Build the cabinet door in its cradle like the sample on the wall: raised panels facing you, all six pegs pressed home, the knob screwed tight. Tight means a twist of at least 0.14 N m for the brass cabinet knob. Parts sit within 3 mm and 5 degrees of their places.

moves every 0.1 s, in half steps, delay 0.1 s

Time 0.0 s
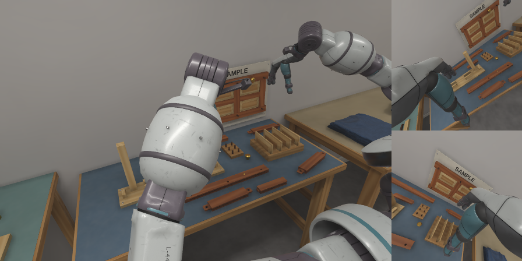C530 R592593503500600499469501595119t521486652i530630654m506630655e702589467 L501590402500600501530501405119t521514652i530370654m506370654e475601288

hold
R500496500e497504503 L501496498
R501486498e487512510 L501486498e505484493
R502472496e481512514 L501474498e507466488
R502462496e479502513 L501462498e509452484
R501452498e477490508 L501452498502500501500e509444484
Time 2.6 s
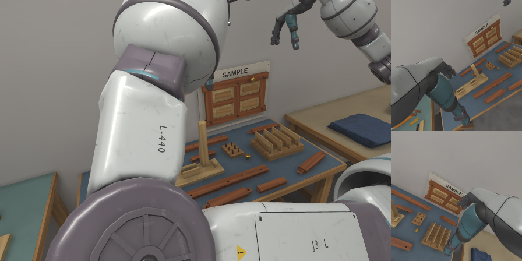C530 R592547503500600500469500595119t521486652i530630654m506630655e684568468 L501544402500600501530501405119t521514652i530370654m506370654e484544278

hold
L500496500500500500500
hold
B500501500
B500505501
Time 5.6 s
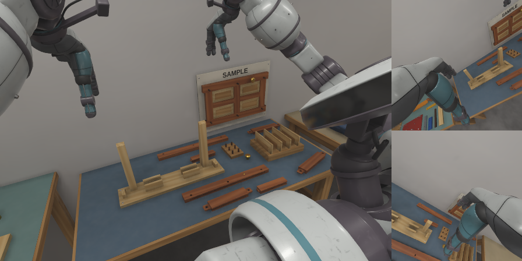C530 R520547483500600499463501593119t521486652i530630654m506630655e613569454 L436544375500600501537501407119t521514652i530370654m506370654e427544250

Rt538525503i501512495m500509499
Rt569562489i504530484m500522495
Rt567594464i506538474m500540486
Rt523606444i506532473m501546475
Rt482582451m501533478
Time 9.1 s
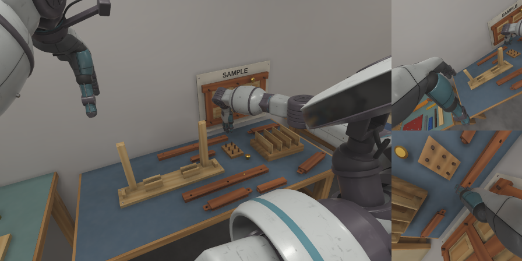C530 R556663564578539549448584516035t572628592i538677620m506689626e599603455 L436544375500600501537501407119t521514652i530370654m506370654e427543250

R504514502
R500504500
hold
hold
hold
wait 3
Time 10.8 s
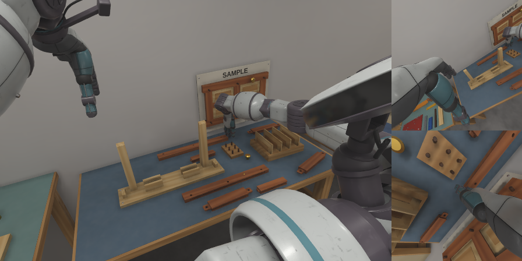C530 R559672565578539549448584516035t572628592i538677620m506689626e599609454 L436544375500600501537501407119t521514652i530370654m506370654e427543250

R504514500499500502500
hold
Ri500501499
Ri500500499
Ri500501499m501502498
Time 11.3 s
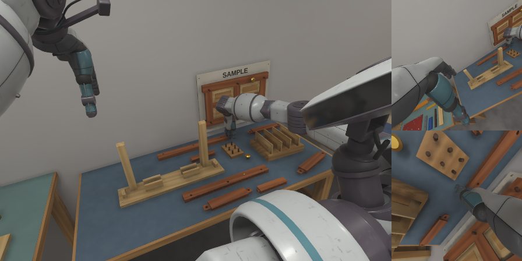C530 R560675565577540549447583516035t572628592i538677620m506689627e600610454 L436544375500600501537501407119t521514652i530370654m506370654e428544250

Ri500500499
hold
hold
R492502498i500501499m502501498
R485502495
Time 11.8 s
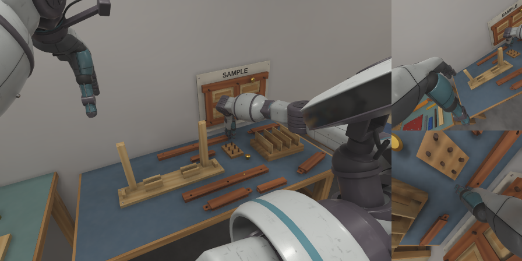C530 R560675565577540549447583516034t572628592i538676620m506689626e600610454 L436544375500600501537501407119t521514652i530370654m506370654e428544250

R475502492
R470502489
R466500487
R470500487
R482502491
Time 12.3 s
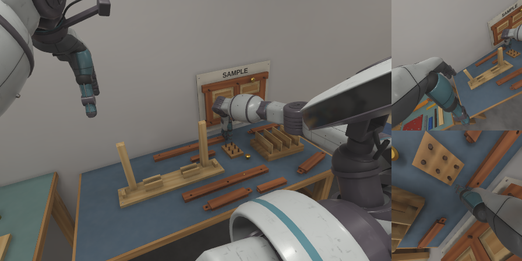C530 R553675563577540549447583516035t572628592i538677619m507689626e596610453 L436544375500600501537501407119t521514652i530370654m506370654e428544250

R493502496
hold
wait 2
Rm501501499
hold
L496502500
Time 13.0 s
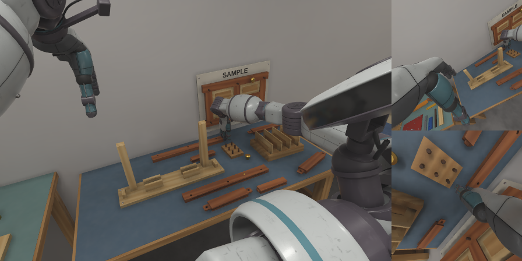C530 R552675562577540549447583516035t572628592i538677619m506689626e594610453 L436544375500600501537501407119t521514652i530370654m506370654e428544250

Rm501502499 L492504498501498498500
L487506498
Rm501502498 L484508496502496496500e497512492
Rm501503496 L482510496502496496500e498514490
Rm501502497 L479512494503496495500e496520491
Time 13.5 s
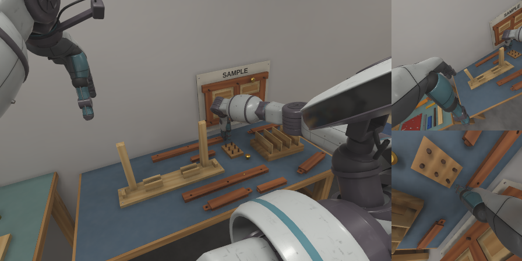C530 R552675562577540549447583516035t572628592i538677619m507689627e594610453 L433545375502600502539501408119t521514652i530370654m506370654e427546250

L475516496503496495500e493524492
Rm501502497 L470516496504494496500e491528491
Rm500504495 L469520495505494494500e491530491
L469522495504494493500e490532493
Rm500504494 L467526495504494493500e489536495
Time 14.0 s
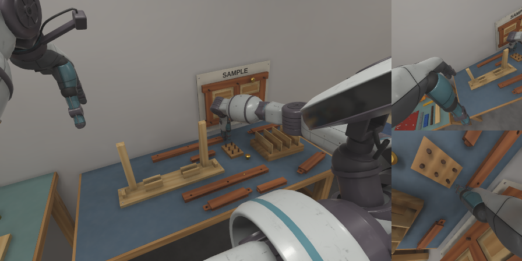C530 R552675562577540549447583516035t572628592i537677619m507689627e594610453 L427549373508600506543502410119t521514652i530370654m506370654e425552247

Rm500503495 L465530498504492493500e489538495
L466532501504492491500e488540496
Rm501503494 L467536504503494490500e487542500
Rm501503494 L466538505504494491500e486546502
Rm501502495 L468540511504494491500e485548504
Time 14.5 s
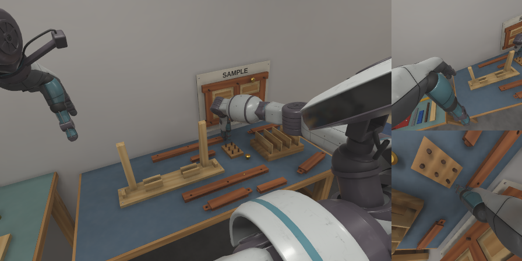C530 R552675562577540549447583516035t572628592i537677619m506690626e594610453 L418557373515598510549501413119t521514652i530370654m506370654e422563246

Rm500504493 L470542514503496490500e485546508
Rm500505491 L473546518503496490500e484546514
Rm500502494 L477548524503496490500e483550516
Rm501505491 L480548530503498490500e482548522
Rm501503494 L483550534503498490500e481548529
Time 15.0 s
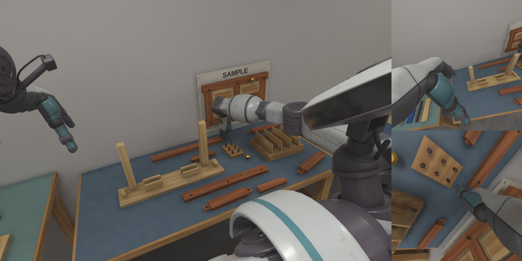C530 R552675562577540549447583516036t572628592i538677619m506691621e595610453 L412569378524596514552500415119t521514652i530370654m506370654e417576249

Rm501502497 L487550538503498490500e481546533
L493548546502500492500e482544536
Rm501500501 L499548551502502492500
Rm502500501 L504546554499502493500e481542546
Rm502500502e495498497 L511544559499502493500e483534552
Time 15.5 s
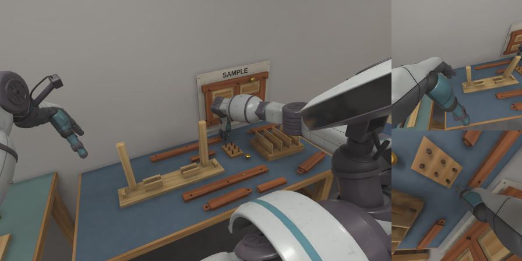C530 R552675562577540549446583516036t572628592i538677619m506692620e594610453 L410581389532593516552497415119t521514652i530370654m506370654e413587258

L515540564500502496500e483530552
Rm500497506 L523538570500504496500e481524560
R502502501501500498500m500499503 L529538575499506497500e484520563
Rm500498503 L529532571e487512561
Rm500498503 L532528570499504502500e489508557
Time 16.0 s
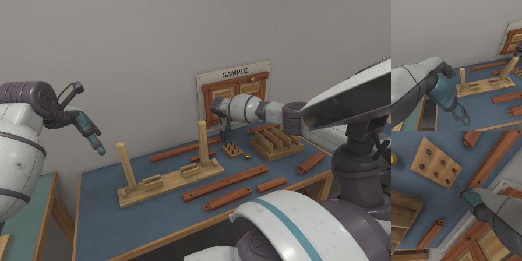C530 R551675562577540550446583516035t572628592i538677619m506690625e594610453 L415591405536592514549494413119t521514652i530370654m506370654e408595272

Rm500499502 L537522570499506502500e490502564
R502500501m501499502 L539520569498506504500e492496561
Rm501500500 L541518565497506505500e495492564
Rm501501499 L542512564497506505500e496486561
L543512562497506505500e498482562
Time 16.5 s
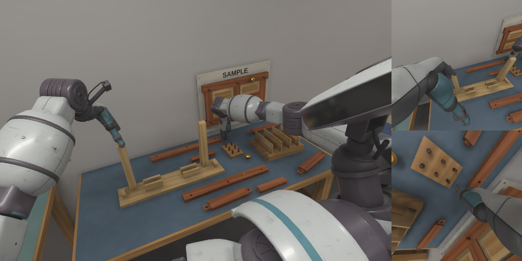C530 R552675562577540550446583517035t572628592i538677619m507689627e595610453 L425596422534593510544493411119t521514652i530370654m506370654e406595289

L542512559498506508500e499478555
Rm500501498 L541506556499506511500e501474552
Rm500502498 L541502552499504511500e504470555
Rm501501498 L540500549497504510500e504468554
Rm500499500 L538502546496504512500e505466547
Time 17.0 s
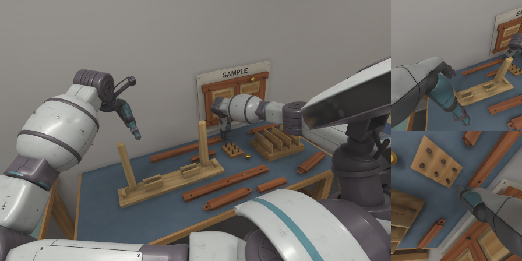C530 R552675562577540549447583517036t572628592i538677619m506691625e595610453 L435598437528596506540494409119t521514652i530370654m506370654e406589304

Rm501501499 L533500541498504513500e505462543
Rm502500500 L532496538500502513500e511462537
L528498534498502513500e509466536
Rm501499501 L525496530498502513500e510466534
L521498529498502513500e510466530
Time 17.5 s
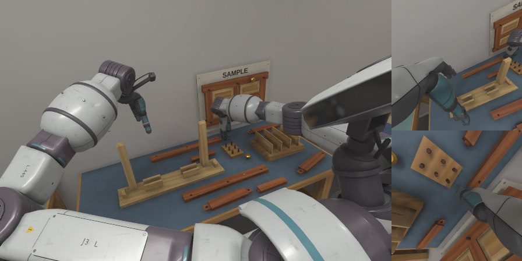C530 R552675562577540549447583517035t572628592i538677619m507690625e594610453 L443598447517598502538496408119t521514652i530370654m506370654e408580316

L519498525499502511500e511462523
L518494522499502511500e511466523
L514492521499500511500e510470521
L513494520499500511500e511468519
L508496515500500509500e509474513
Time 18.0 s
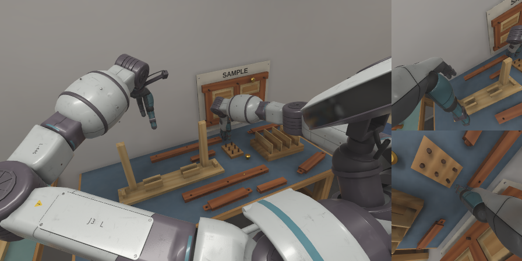C530 R552675562577540549446583517035t572628592i538677619m507690626e595610453 L447597453507600501537498407119t521514652i530370654m506370654e410571323

Rm500500499 L507496513501500507500e508478511
L506496510501500507500e507478508
L504496509499500506500
Rm500500501 L504498506500500504500
Rm500501500
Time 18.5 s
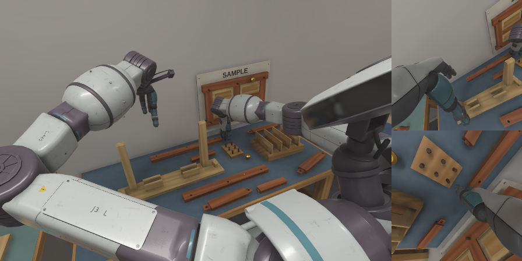C530 R552675562577540549447583517035t572628592i538677619m506689625e594610453 L449596456501600501537500407119t521514652i530370654m506370654e413565326

Rm500501500 L501498503499500502500
L499498502499500502500
Rm500499500
Rm500497503
Rm500499500
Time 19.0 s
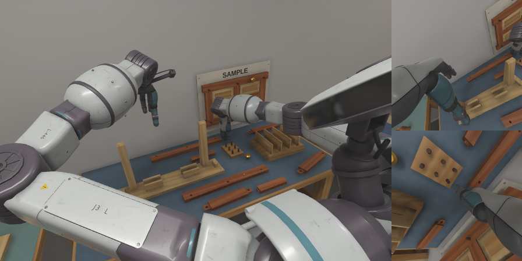C530 R552675562577540550447583516035t572628592i538677619m506689627e594610453 L449596456500600501537501407119t521514652i530370654m506370654e413564327

Rm500502498
hold
hold
R504490502m501501498 L483506489500502500500e495500479
R509476504m501502497 L458514472500506500500
R510452498499502502500m500500499 L428520453500508500500
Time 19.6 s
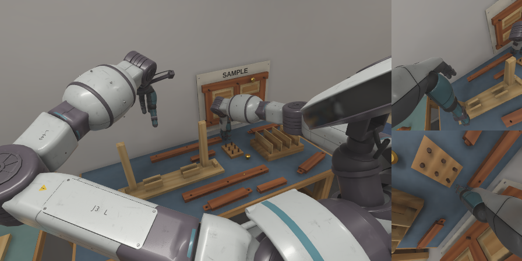C530 R552674563577540549447583516035t572628592i538677619m506690625e595610453 L447597455500600501536501407119t521514652i530370654m506370654e413564326

R504432488499504506500m500499501 L406526437499510497500
R505424462499514520500 L392528430499512497500e479538404
R510430431497524532500e611460520 L387532426500512500500
R516430410497532541500 L389532427500512500500
R520430398496536547500 L389530427498512499500
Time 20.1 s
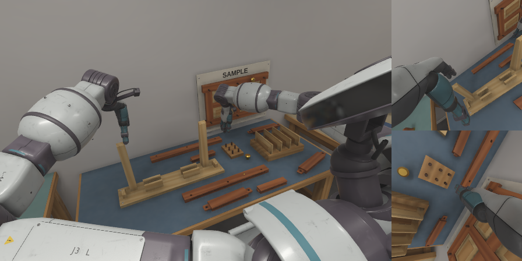C530 R554658552575552541436574522035t572628592i538677619m506689626e610601457 L421604438500600501527501404119t521514652i530370654m506370654e407573304

R519430395495538549500 L385532427498512499500
R518434393495538549500e625490491 L383534426498512499500
R516434392495540549500 L385534427500514500500
R519432391494540548500 L389530427500514500500e505522440
R521434392493538550500 L399528434500512500500e505514455
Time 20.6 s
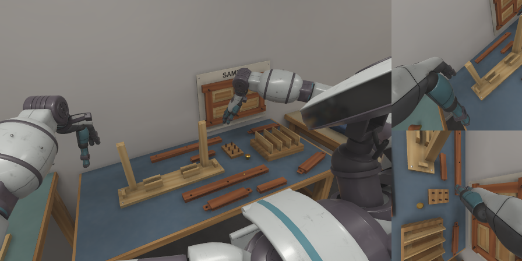C530 R557642524554582518421543544035t572628592i538677619m506689626e645598456 L391612419500600501515501401119t521514652i530370654m506370654e407584285

R521434392493538550500 L412522443498508499500
R521438392494538548500 L434520458497506501500
R522440394495536547500 L454514472499504502500
R519446404495532542500e588502459 L474508485499504502500
R516454419495528538500e575498462
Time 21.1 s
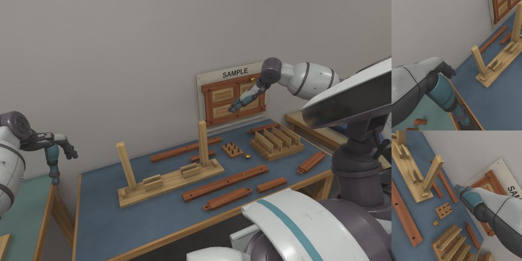C530 R561626495519598503427512567035t572628592i538677619m506689626e673600447 L373617407500600500509500400119t521514652i530370654m506370654e408587277

R511466438495520529500 L498500499
R506478456495514520500
R503488477496508512500
R500496491
hold
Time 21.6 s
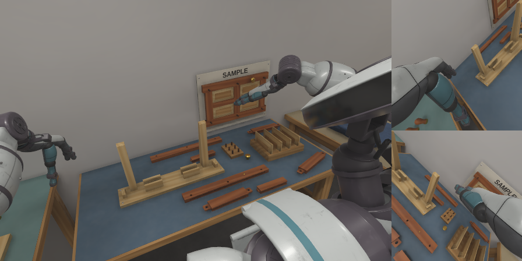C530 R563619483499600500436500577035t572628592i538677619m506689626e686601440 L372617406500600500508500400119t521514652i530370654m506370654e408587276

hold
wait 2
Li501500500m501500500
Li503500500m502500500
Li503500500m503500500
hold
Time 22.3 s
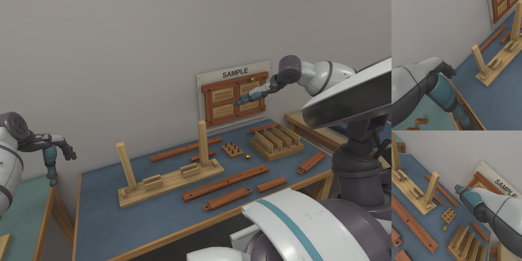C530 R562619483499600499436500577035t572628592i538677619m506689626e686601440 L372617406500600500508500400119t521514652i532371654m507370654e408587276

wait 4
Rt507496502i500497504m500499501
Rt525471518i499486515m501489510
Rt523435541i497468527m502474521
Rt490404555i497460528m502456524
Rt435392543m502457517
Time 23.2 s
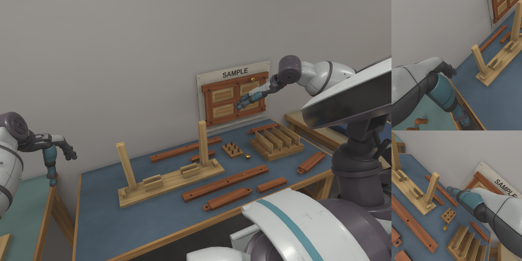C530 R562619483499600499436500577049t596600611i536662635m507677637e686601440 L372617406500600500508500400119t521514652i533371654m509370654e408587276

Rt429423520i499482508m501473508
Rt456460502m500486502
Rt486483496
Rt492493498i500503499 L502500501i501503501m500501500
Rm500499500 L512498517500498500500t500496501i501507501m500504500
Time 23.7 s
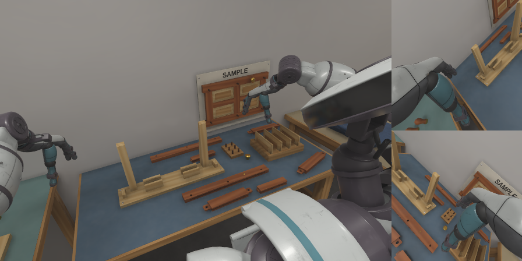C530 R562619483499600499436500577118t528490653i534625655m509631654e686601440 L372617406500600500508500400119t521514652i533371654m509370654e408587276

L529498541t500493501i500510501m500508500
L547496571500496500500t500490501i500510500m500510500
L563494592500494500500t500490500i500510499m500510500e495478563
L572492606500494500500t500490500i500510500m500510500e495474576
L576490612501494503500t500490500i500510500m500510500e498470589
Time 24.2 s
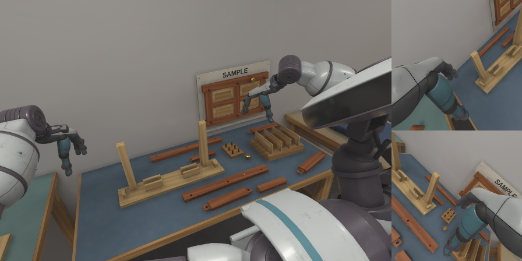C530 R562619482500600499436500577119t522486652i534628654m509630654e686601440 L381617419501600500511500401099t522503653i534385655m509381654e407584285

L578492613501494503500t500490500i500510500m500511500e502470595
L580490614502492501500t500489500i500505500m500511500
L580492614502492501500t500496500i500504500m500505500
L579496614502494501500t500496500m500504500e516476606
L578506613502494501500t500499500i500501500m500501500e521474605
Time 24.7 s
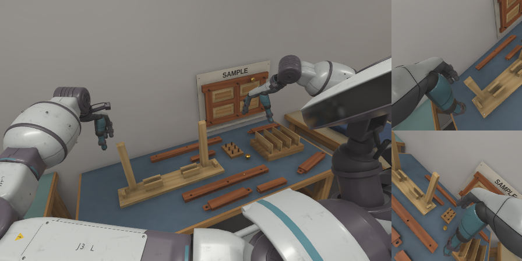C530 R562619483500600499436500577119t522486652i534628654m509630654e686601440 L401614448500600500517500402070t522488653i533397655m509397654e407577310

L576516612502492501500t500488500i500505500m500506499
L575530609502492501500t500499500i500501500m500501500
L572548606502494501500t499500500e532502601
L568564601502494501500t500503500e535506596
L566576596502494501500t500501500e537514592
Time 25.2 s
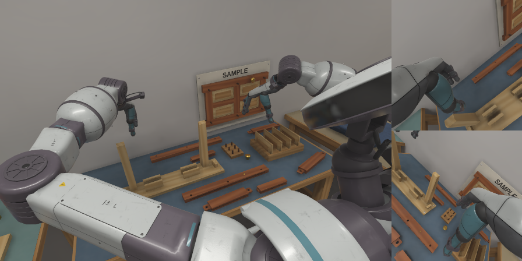C530 R563619483500600499436500577119t522486652i534628654m509630654e686601440 L421620477500600499523499403063t521484653i533400655m509400654e414574338

L562584591502494501500e541524592
L560586590504494502500e543530589
L560588590504492502500e549532589
L561586589502492501500e555536590
L561586589502494501500e563542594
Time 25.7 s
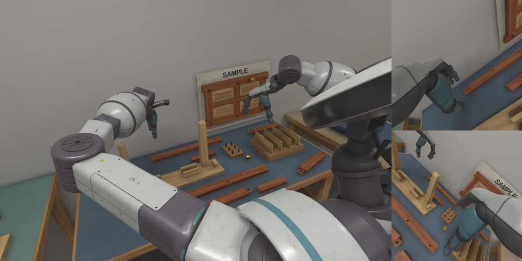C530 R562619483500600499436500577119t522486652i534628654m509630654e686601440 L437641501500600500529500404065t521485653i533400655m509399654e425579362

L561588589502494501500e570546593
L560586590502494501500e580546591
L561588589502494501500e588552589
L556584584503494504500e593552582
L550584574503494504500e593556573
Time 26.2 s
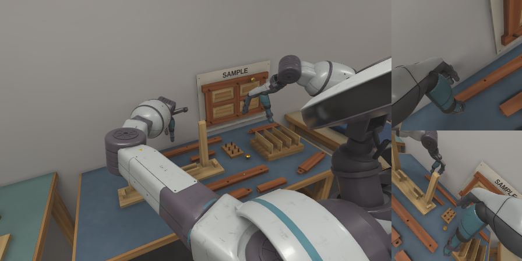C530 R562619483500600499436500577119t522486652i534628654m509630654e686601440 L453663524501600499534499406065t521485653i533400655m509399654e445591387

L537576556e578552555
L522572536502496501500
L507560517
L501550507
L496530503
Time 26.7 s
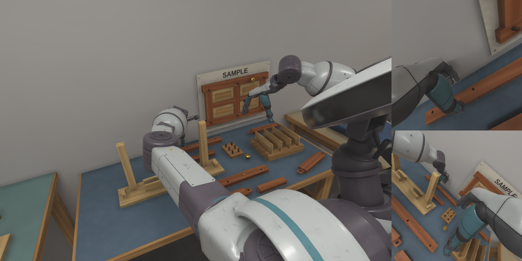C530 R563619483500600499436500577119t522486652i534628654m509630654e686601440 L463682537500600500538500407065t521485653i533400655m509399654e464604400

L500514500
hold
hold
hold
hold
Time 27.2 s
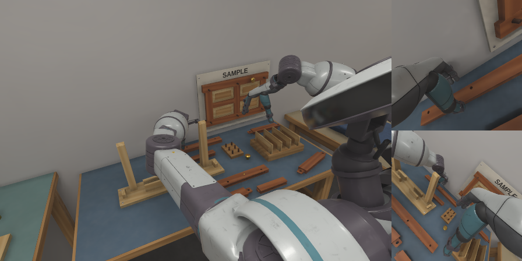C530 R562619483499600499436500577119t522486652i534628654m509630654e686601440 L462686538500600500538500407065t521485653i533400655m509399654e465606401

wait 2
L493518496
L488534492
L488542492
L493536496
L498532499
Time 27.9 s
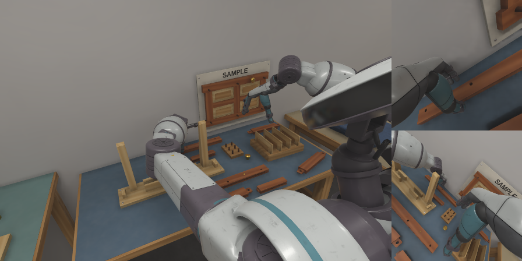C530 R562619483499600499436500577119t522486652i534628654m509630654e686601440 L460692536500600500538500407065t521485653i533400655m509399654e464609400

L502526501
L502516501
hold
L498500499
hold
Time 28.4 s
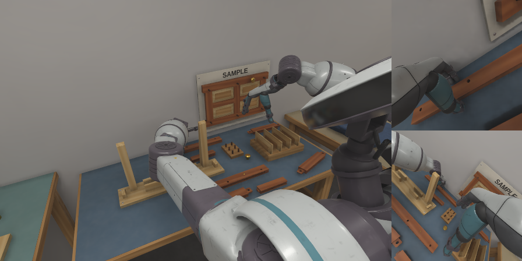C530 R562619483499600499436500577119t522486652i534628654m509630654e686601440 L460697536500600500538500407065t521485653i533400655m509399654e466613400

hold
hold
Rt499502500i500499500m500498500 Lt500498500i500502500m500502500
Rt499505501i500495500m500495500 Lt500495500i500505500m500505500
Rt500508501i500493500m500492500
Rt500509501i500494499m500490500 Lt500496500i500505500m500505500
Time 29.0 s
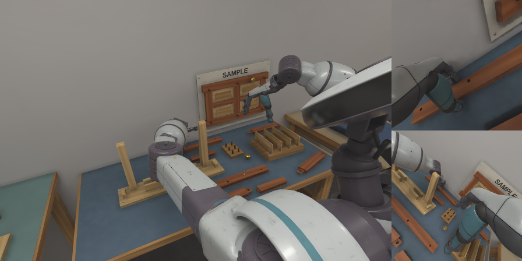C530 R562619483499600499436500577113t521490653i533621656m509627654e686601440 L460697536500600500538500407059t521482653i533403655m509402654e466613400

Rt500510500m500489500 Lt500496500i500505500m500505500
Rt500510500i500495499m500489500 Lt500496500i500505500m500505500
Rt500510500i501493499m500489500 Lt500496500i500505500m500505500
Rt500511500i501490500m500489500 Lt500496500i500505500m500505500
Rt500511500i500490500m500489500 Lt500496500i500505500m500505500
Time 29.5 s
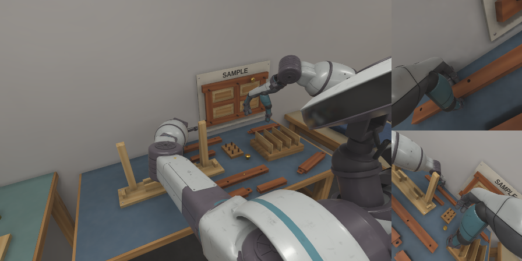C530 R562619483499600499436500577083t522506653i534610655m509609654e686601440 L460697536500600500538500407045t522476653i533411655m509410654e466613400

Rt500511500i500489500m500490500 Lt500496500i500501500m500505500
Rt500503500i500496500m500495500 Lt500494499i500503499m500502499
Rt500502500i500496500m500497500 Lt501482496i499508498m500506497
Rt500498500i500499500m501500500 Lt502472493i499513497m500512496
Rt500506500i500496500m500496500 Lt502470492i498515497m500513496
Rt500501500i500499500m500499500 Lt503470492i498516496m499515495
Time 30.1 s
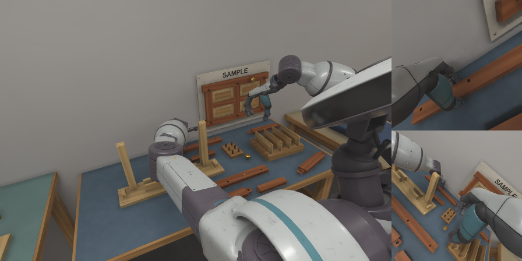C530 R562619483499600499436500577062t522516653i534599655m509598654e686601440 L460697536500600500538500407039t522473653i534413654m509413654e466613400

Rt500503500i500498500m500498500
Rm500501500 L500496500e501490503
L500474500
L500448500
L500428500
